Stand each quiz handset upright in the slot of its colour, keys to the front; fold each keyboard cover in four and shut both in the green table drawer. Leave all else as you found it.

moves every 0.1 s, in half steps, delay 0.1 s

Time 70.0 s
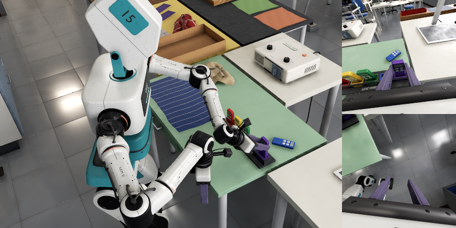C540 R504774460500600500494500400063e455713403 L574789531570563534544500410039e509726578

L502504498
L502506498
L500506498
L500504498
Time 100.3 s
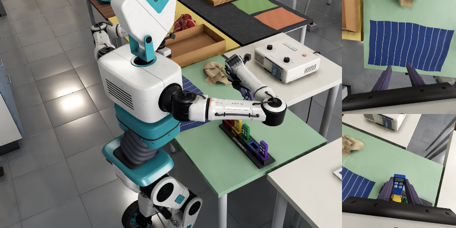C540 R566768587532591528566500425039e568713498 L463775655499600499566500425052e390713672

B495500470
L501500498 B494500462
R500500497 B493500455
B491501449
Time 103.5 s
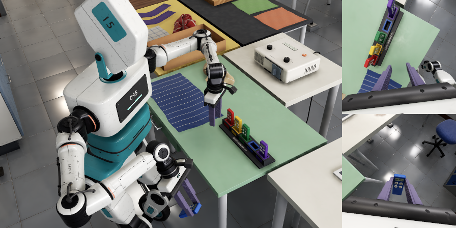C540 R493768440537591479451500413039e409713408 L522775560499600501451500413052e515713633

B463500496
B457501495
B451501494
B445500494
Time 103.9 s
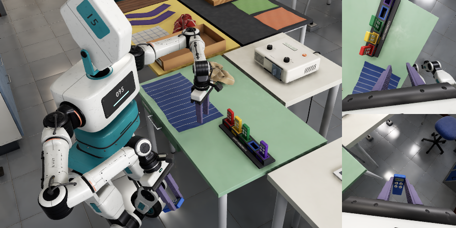C540 R476768448537591479450500413039e394713415 L508775567499600501450500413052e503713640

B440500493
R498498501 B437500493
B434501493
B431501493
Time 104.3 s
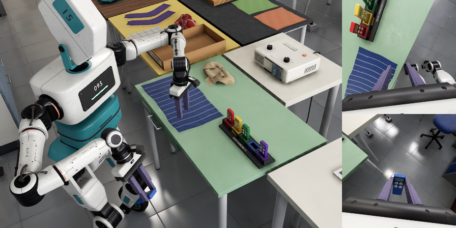C540 R451768459537591478448500414039e369713428 L485775578499600501449500414052e483713650

B430501492
B429500492
B429500492
B431500492
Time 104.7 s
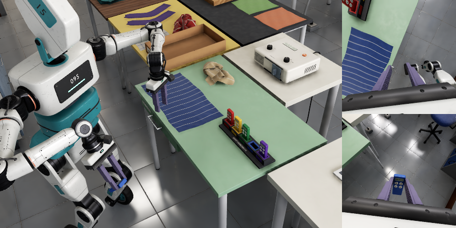C540 R422768474536591477446500416039e340713444 L459775591499600501447500415052e458713664

B433501493
B436501493
B439500493
B444500494
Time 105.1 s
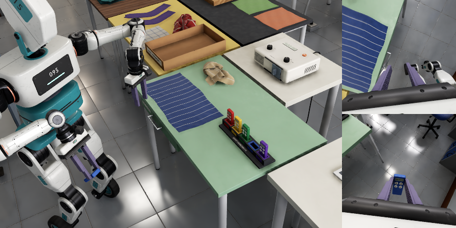C540 R395768488536590476444500417039e312713461 L435775605499600500445500417052e435713678

B449500494
B455500495
B461500496
B468500497
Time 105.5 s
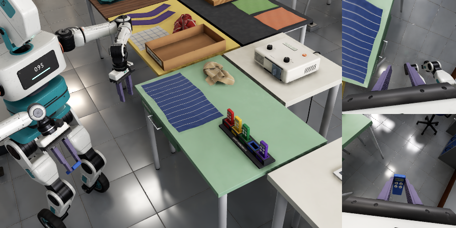C540 R375768499535590476443500418039e290713474 L417775615499600500443500418052e418713688

B475500497
B482500498
B490500499
B499500501
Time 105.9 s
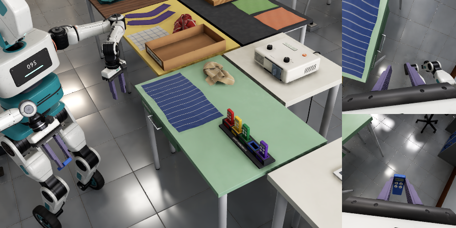C540 R366768504535590476443500418039e280713480 L408775620499600500443500418052e409713694

B508500508
B516501519
B524501531
R504500502 B531501540
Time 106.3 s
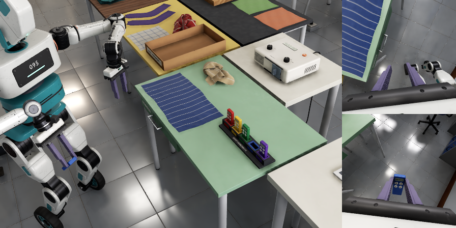C540 R374768504536590477446500416039e285713479 L412774621499600501446500416052e409713695

B538502549
L501500502 B545502557
B551503564
R503500501500498500500 B555504570
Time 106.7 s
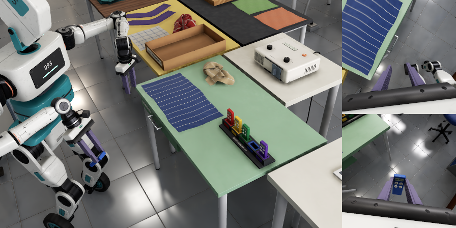C540 R406768509539591483460500409039e320713470 L425774631499600500460500408052e410713703

B558504575
B561504578
R500500500 B562504579
B562505578
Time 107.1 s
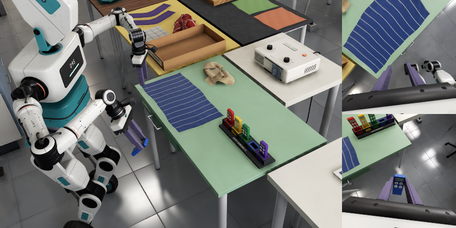C540 R450768525542591493482500402039e373713467 L440774647499600500482500402052e409713714

B561505577
B559504574
B555503570
B550503564
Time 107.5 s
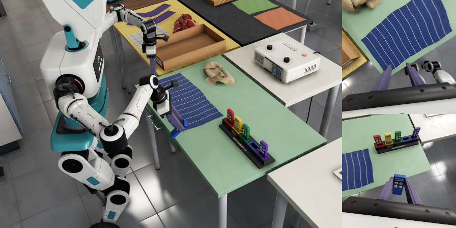C540 R490768551542591502506500400039e429713477 L452775668499600500505500400052e407713725

B545503557
B538502549
B531501540
R498498498 L498500498 B523500530
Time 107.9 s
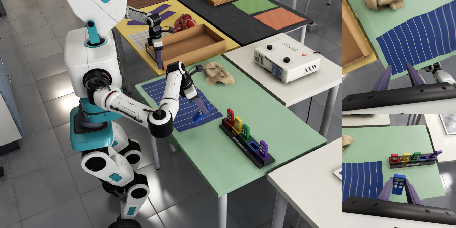C540 R515768574541591509522500402039e469713493 L458775683499600500521500402052e403713733

R499498498 B515500519
B507500509
R497498497 L501498498
hold
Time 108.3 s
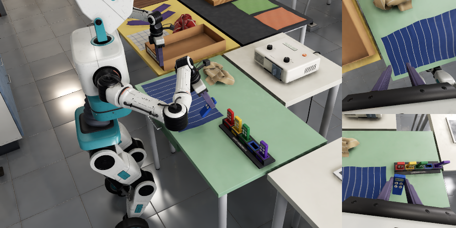C540 R521768582541591511527500404039e483713500 L459775688499600500526500403052e401713736

hold
hold
R536510467507494483500
R571518431516490465500
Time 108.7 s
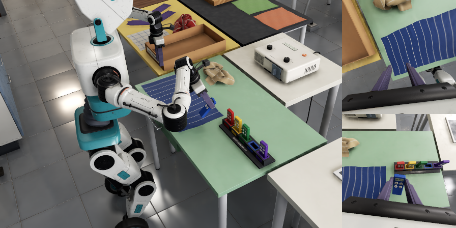C540 R521768581542590513528500404039e482713499 L459775688499600500526500403052e402713736

R584522415520488458500
R585520418518488457500
R585518418516488457500
R576516420516490459500
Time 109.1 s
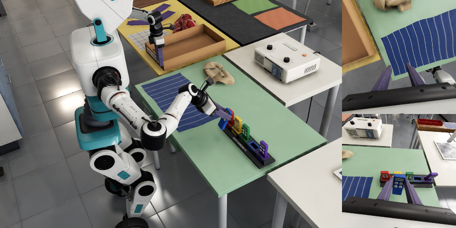C540 R540773563565571528536503407039e463716480 L459775688499600500526500403052e402713736

R549510443510492472500
R523506471504496487500
R514502487502498492500
R511502489502498492500
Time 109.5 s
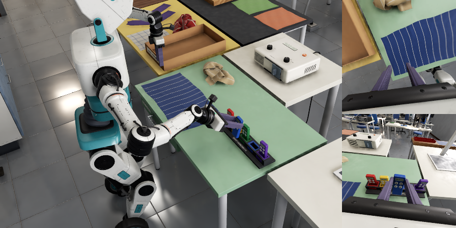C540 R549775553575556535541502409039e453715474 L459775688499600500526500403052e402713736

R512502487502500494500
R512504487502500494500
R511502489502498494500
R510502488502498494500e492506498
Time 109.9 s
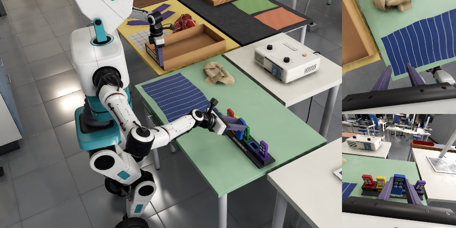C540 R552776551577552537542502409039e452715474 L459775688499600500526500403052e402713736

R511502491502498494500e488518497
R510502493504498495500e488528499
R511502489502500492500e484532498
R512502487502500492500e484528498
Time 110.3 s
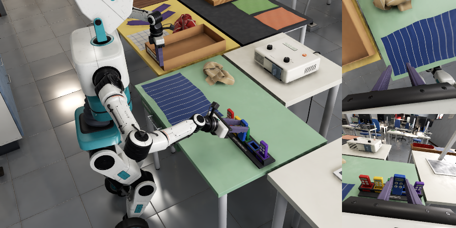C540 R554776549578548539544502410039e450719473 L459775688499600500526500403052e402713736

R511502489502498492500e487528501
R514502487502500494500e487528501
R528510483505500491500e488542505
R543520481506498487500e496558515
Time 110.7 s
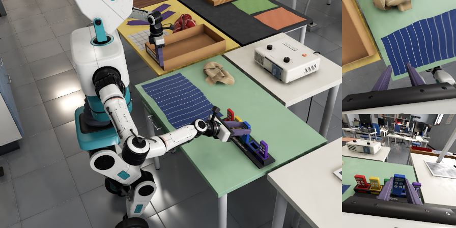C540 R557777546581544540544501410039e447725473 L459775688499600500526500403052e402713736

R546528492503498488500e506560522
R540526507e517552528
R526518511e517532521
R512510508e509516511
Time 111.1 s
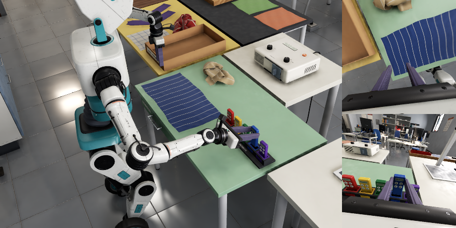C540 R566782545583537542545500411039e448736477 L459775688499600500526500403052e402713736

R503504503e503508505
hold
hold
hold
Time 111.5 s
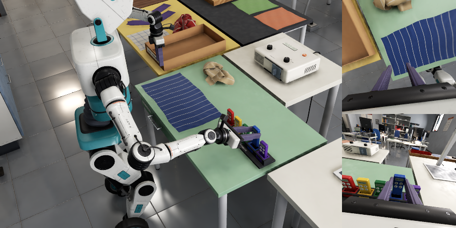C540 R567783545583538542545500411039e449738479 L459775688499600500526500403052e402713736

hold
R499502502
R498506501
R498508501
R498510501e495514505
R500512500e495516505
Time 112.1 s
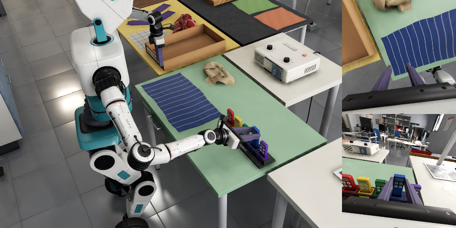C540 R566784546583538542545500411039e449739479 L459775688499600500526500403052e402713736

R501512498e496514505
R500512500e496512505
R502516501e496516507
R500502500500500500500
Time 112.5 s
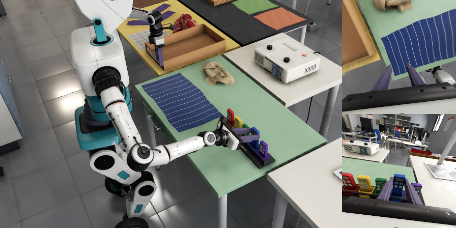C540 R566786546583537542545500411039e448742480 L459774688499600500526500403052e402713736

hold
R504494501
hold
hold
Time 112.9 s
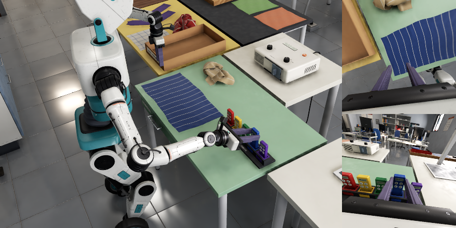C540 R566786546583538542545500411039e448742480 L459775688499600500526500403052e402713736

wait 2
R500500500500500500500
R500504500
R500506500
R500508500
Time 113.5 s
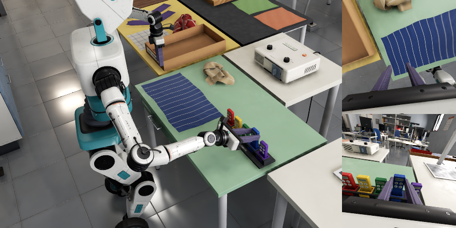C540 R566786546583538542545500411039e448742480 L459775688499600500526500403052e402713736

R500506500
R500506500
R500506500
R499506502
